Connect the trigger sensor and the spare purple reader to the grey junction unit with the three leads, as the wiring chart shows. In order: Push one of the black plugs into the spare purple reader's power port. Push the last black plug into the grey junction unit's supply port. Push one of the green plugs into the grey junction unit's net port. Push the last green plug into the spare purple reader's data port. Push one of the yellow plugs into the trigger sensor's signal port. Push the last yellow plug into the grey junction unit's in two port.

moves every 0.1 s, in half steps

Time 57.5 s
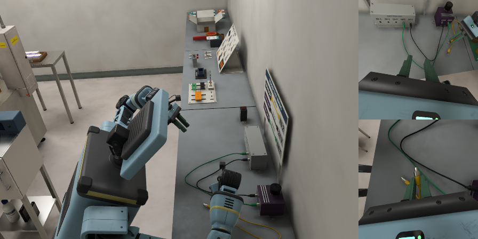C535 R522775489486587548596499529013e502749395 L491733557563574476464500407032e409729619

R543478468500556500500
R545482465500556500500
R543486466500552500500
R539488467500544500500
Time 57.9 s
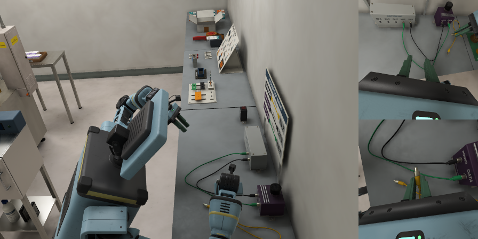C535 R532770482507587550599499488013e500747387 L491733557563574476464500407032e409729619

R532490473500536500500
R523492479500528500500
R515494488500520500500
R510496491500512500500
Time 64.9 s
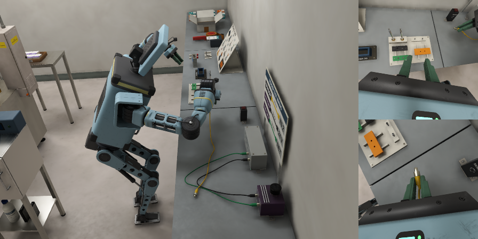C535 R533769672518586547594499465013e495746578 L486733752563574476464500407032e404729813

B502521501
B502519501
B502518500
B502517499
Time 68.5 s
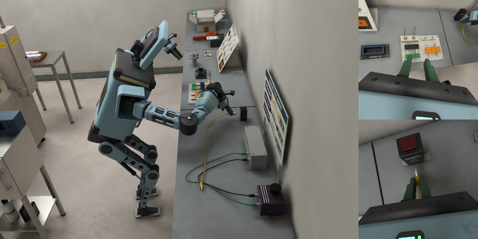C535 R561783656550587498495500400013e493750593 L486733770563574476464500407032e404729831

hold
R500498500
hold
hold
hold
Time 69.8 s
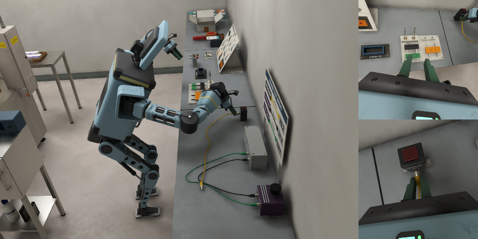C535 R566783655549587498495500400013e494749595 L486733770563574476464500407032e404729831

hold
R506500500
R504500501499500498500
hold
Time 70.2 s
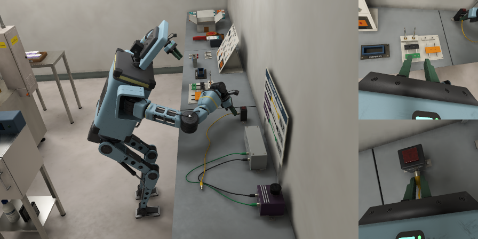C535 R566783655549587497495500400013e494749596 L486733770563574476464500407032e404729831

R506500500
R510500499
R516500500
R520500499
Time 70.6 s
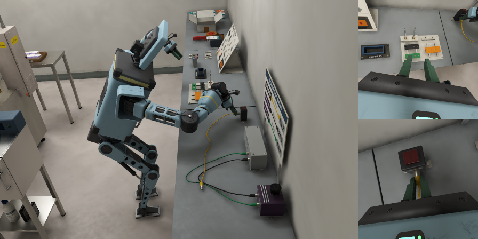C535 R567783655549587497495500400013e494749596 L486733770563574476464500407032e404729831

R521500501
R516500500
hold
hold
R510502499
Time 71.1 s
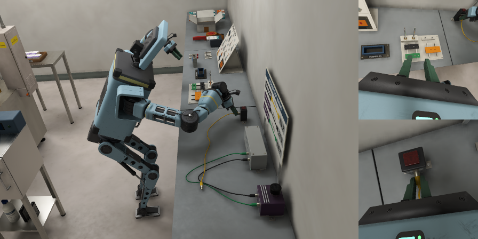C535 R567783655548587497495499400013e494749597 L485733770563574476464500407032e404729831

R504502501
R502500501
R498500501
hold
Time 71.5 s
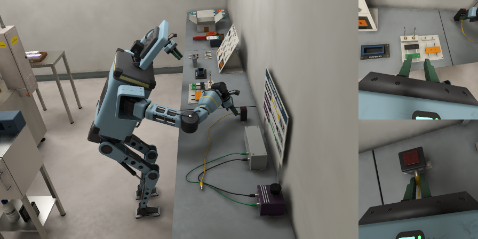C535 R567783655550587497495500400013e494749596 L486733770563574476464500407032e404729831

hold
hold
R499500502500500500519
hold
hold
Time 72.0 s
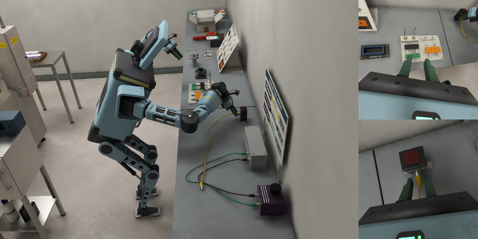C535 R567783656550587497495500400032e494749596 L486733770563574476464500407032e404729831

hold
hold
hold
R487480499500502500500
R474458497500504500500
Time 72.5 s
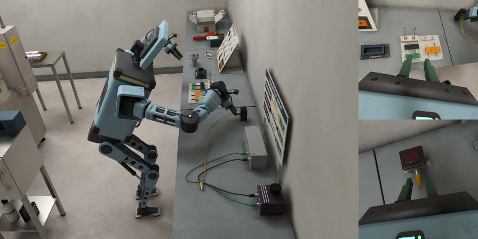C535 R565780656550587497494500400032e494749596 L486733770563574476464500407032e404729831

R455438479500510500500
R441434456500518500500
R439452419500522500500e473480431
R441480389500522500500e458486412
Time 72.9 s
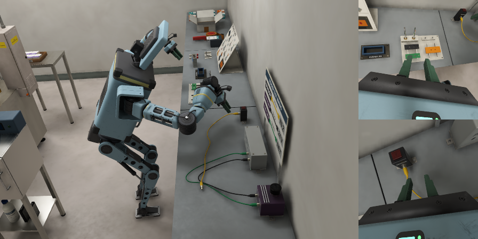C535 R554769643550586491481500402032e491744587 L486733770563574476464500407032e404729831

R445498374500522500500
R449506371500522500500
R449508371501524502500
R449506371500526500500
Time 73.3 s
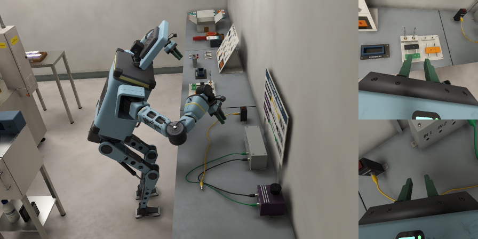C535 R542769616548586483465501406032e477744566 L486733770563574476464500407032e404729831

R450506375498530501500
R452506382498536501500
R454504390500546500500
R458504395500554500500
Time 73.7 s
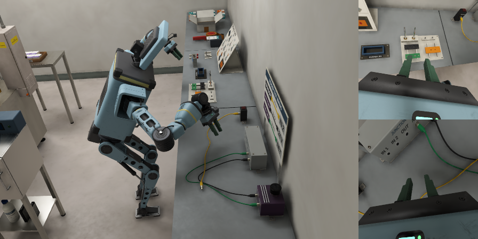C535 R532770591541586469439501421032e461741552 L486733770563574476464500407032e404729831

R458504397498556501500
R456504396498558501500
R452504391498558501500
R450504389498558501500
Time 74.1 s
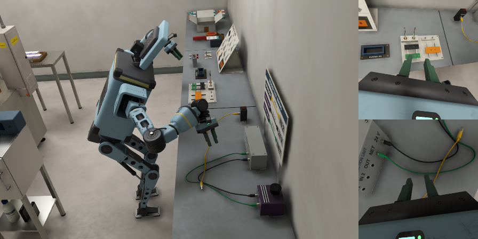C535 R522771568524585454411500454032e450738546 L486733770563574476464500407032e404729831

R449506385498558501500
R449506385498556499500
R450504391498552499500
R453502403500546500500
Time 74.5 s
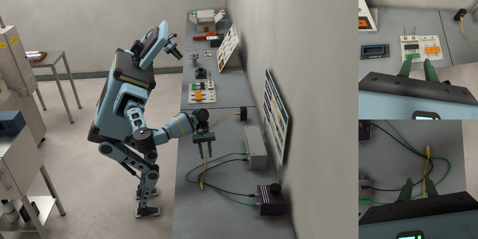C535 R511772544504585447400500492032e439733542 L486733770563574476464500407032e404729831

R463502423500538500500
R472502441498530501500
R483502461498520501500
R489500476500512500500
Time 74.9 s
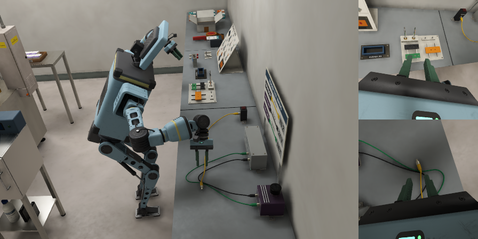C535 R506773532494584447401500512032e435730541 L486733770563574476464500407032e404729831

R495500491500506500500
hold
hold
hold
R498516484500500500495
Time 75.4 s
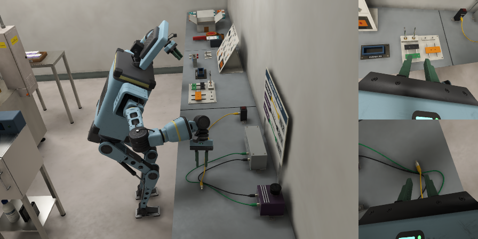C535 R505773532493584447401500514032e435730541 L486733770563574476464500407032e404729831

R494534469500502500500
R491554451500504500500
R491566442500504500500
R492568455500504500500
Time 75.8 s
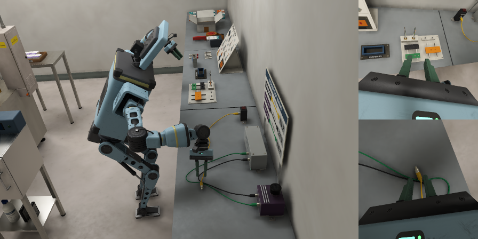C535 R504783522491584447401500516027e432729540 L486733770563574476464500407032e404729831

R495558474
R499540490
R501524496
R500512500
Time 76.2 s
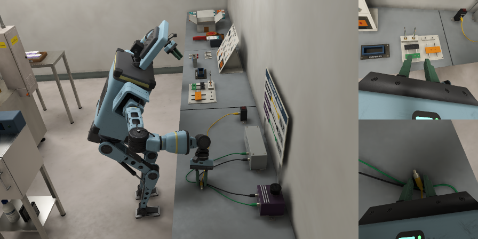C535 R503793519491584447401500517027e433730541 L486733770563574476464500407032e404729831

hold
hold
R500504500500500500474
hold
hold
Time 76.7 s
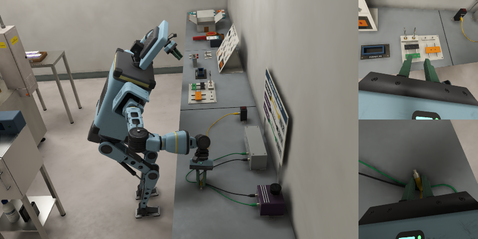C535 R503792519491584447402500517015e432730541 L486733770563574476464500407032e404729831

hold
hold
hold
R504484499502496499500
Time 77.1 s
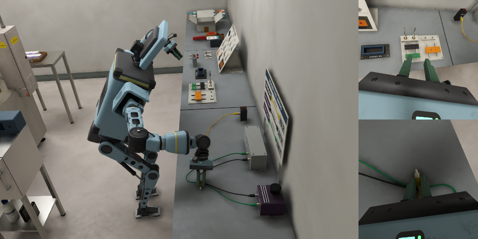C535 R503792519491584447401500517014e432730541 L486733770563574476464500407032e404729831

R504462501500488500500
R508442508500474500500
R515434519498460499500e474484495
R530440535498452499500
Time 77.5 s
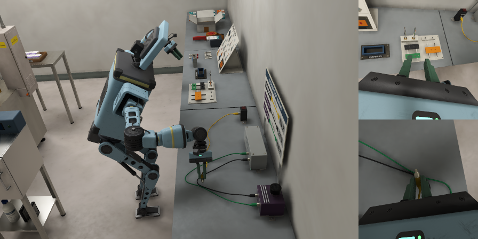C535 R506780521503584446400500495014e428727540 L486733770563574476464500407032e404730831

R543456553498448501500
R556476570498446501500
R566492586498444499500
R570500593499446498500
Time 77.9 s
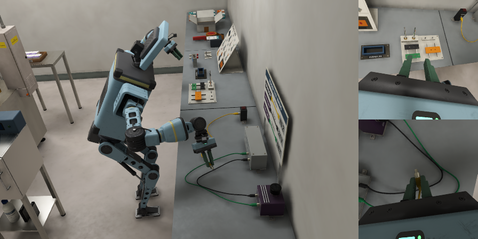C535 R518776537525583450410500456014e430728540 L486733770563574476464500407032e405730831

R571502595499446498500
R569500595499446498500
R569500595498444499500
R569500595499446498500e547520514
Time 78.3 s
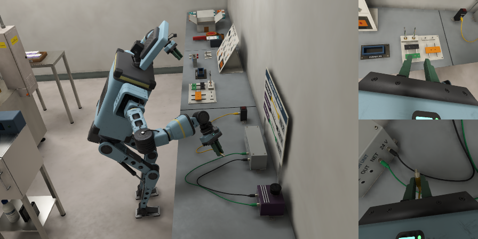C535 R533776558543583463435500424014e440734542 L486733770563574476464500407032e405730831

R568502598499446498500
R568502600499446498500
R567506596499448498500
R562510577501452498500
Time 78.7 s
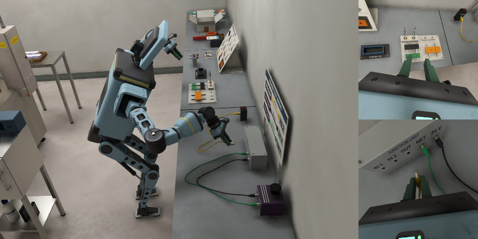C535 R548777579554582482470500405014e451739547 L486733770563574476464500407032e404729831

R554516554501458498500
R543522528499466498500
R534526510499474498500
R525520500499484498500
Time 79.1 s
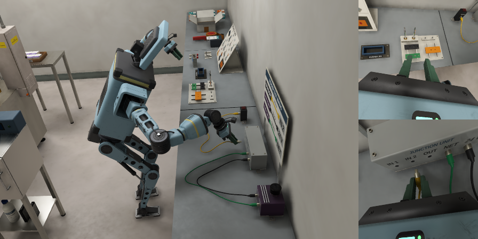C535 R557782584558582496493500400014e457743550 L486733770563574476464500407032e404729831

R518510499
R508504500500498500500
hold
hold
R500500500
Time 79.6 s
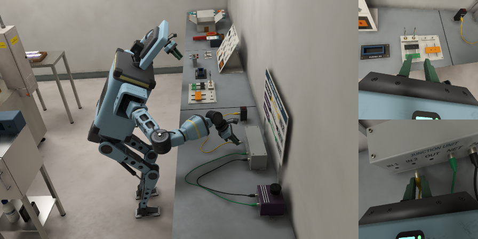C535 R558783584558582497494500400014e458744551 L486733770563574476464500407032e404729831

hold
hold
R507500502500498500500
R512502505
R516502504500498500500
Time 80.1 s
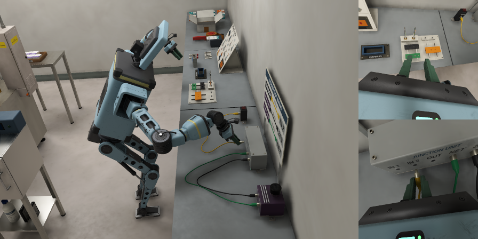C535 R560783585558582497495500400014e459744552 L486733770563574476464500407032e404729831

R515500500
R516498498
R515498500
R515500500
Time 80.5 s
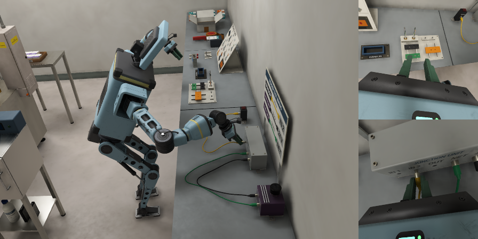C535 R563783585557582498496500400014e461745553 L486733770563574476464500407032e404729831

R512500499
Re504494501
R506498500
hold
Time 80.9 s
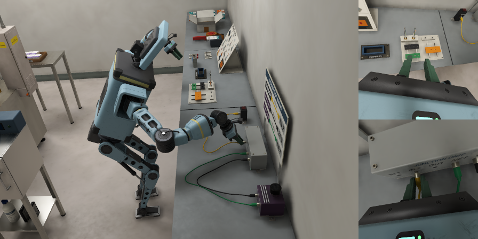C535 R564783585557582497496500400014e462744554 L486733770563574476464500407032e404730831

hold
R510498499
R516498500
R518498499
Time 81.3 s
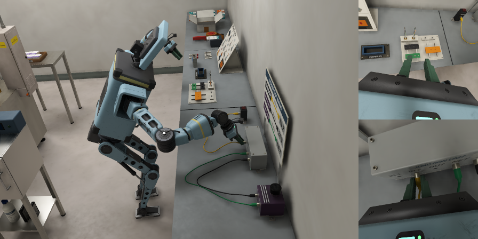C535 R565783584557582497496500400014e463745555 L486733770563574476464500407032e404730831

R520498499
R516500500501500496500
hold
hold
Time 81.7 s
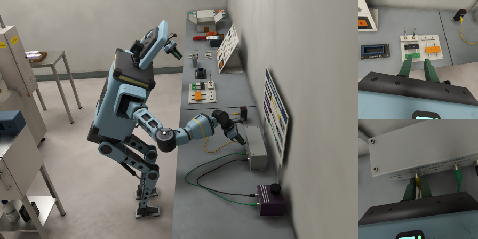C535 R565783584556583498496500400014e464745555 L485733770563574476464500407032e404730831

R510500499
R504500499
R500500500
R498500501
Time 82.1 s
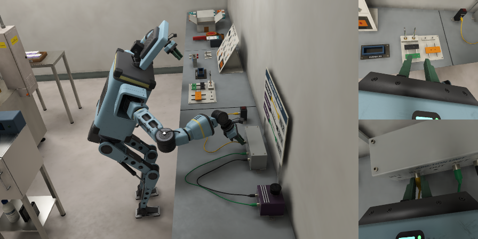C535 R565783584558582498496500400014e463745554 L486733770563574476464500407032e404730831

R498500501
hold
hold
R498500501500500500518
hold
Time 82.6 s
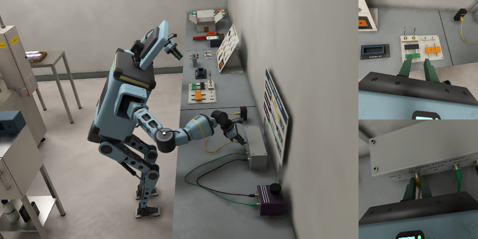C535 R565783585558581498496500400021e463745554 L486733770563574476464500407032e404730831

hold
hold
hold
hold
R490484501
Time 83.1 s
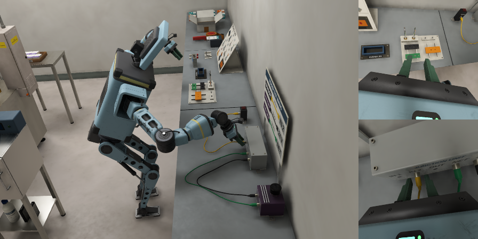C535 R565783585558581498496500400032e463745554 L486733770563574476464500407032e404730831

R480468501
R465448501
R453434502
R447424502
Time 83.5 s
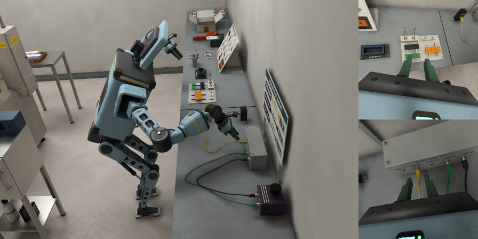C535 R557771585558581498496500400032e458741551 L486733770563574476464500407032e404730831

R447424502
R449430503
R455438502
R463448502
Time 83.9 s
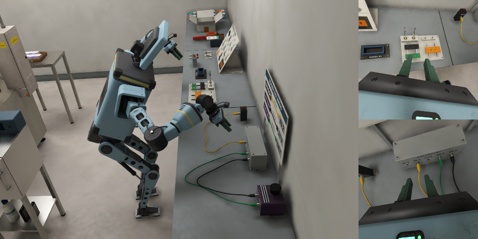C535 R546756585558581497495500400032e453736547 L486733770563574476464500407032e404730831

R471458501
R482474501
R488484501
hold
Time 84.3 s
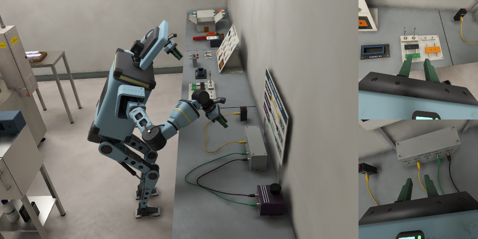C535 R543751586558581498496500400032e451734546 L486733770563574476464500407032e404730831

R500498500
hold
R500500500
hold
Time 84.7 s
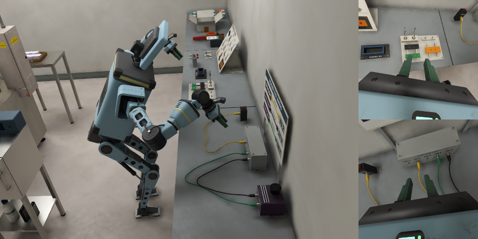C535 R543751586558581498496500400032e451734546 L486733770563574476464500407032e404730831

hold
hold
hold
hold
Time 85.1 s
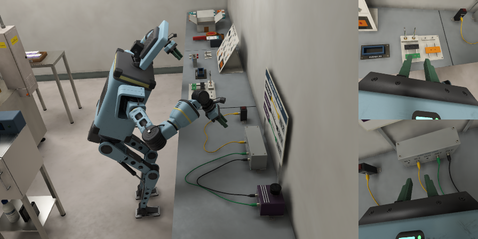C535 R543751586558581498496500400032e451734546 L486733770563574476464500407032e404730831

done
